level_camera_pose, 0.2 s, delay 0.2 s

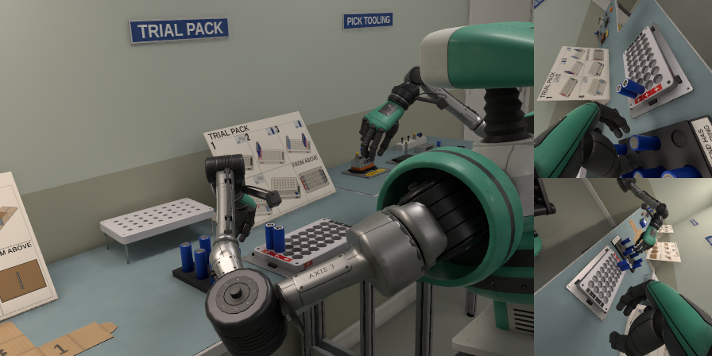R 267 324 1320, -24 94 25, -72 0 -69, 33, tips 15 23 124, 24 71 125, 6 71 125, -10 40 67, -21 39 60. L -96 425 1031, -31 94 14, -41 0 -91, 31, tips 15 -24 124, 24 -70 125, 6 -70 125, -10 -40 66, -21 -39 59. Base. Camera 529, -2 27 96, 100 6 0
R567581580476594525428500431033t500500500i500500500m500500500r500500500l500500500 L476606508469594514459500409031t500500500i500500500m500500500r500500500l500500500 B500500500

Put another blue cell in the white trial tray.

R567581580476594525428500431032t500499500 L476614508470594514459500409019t500495500i500505500m500506500r500500499l501500500
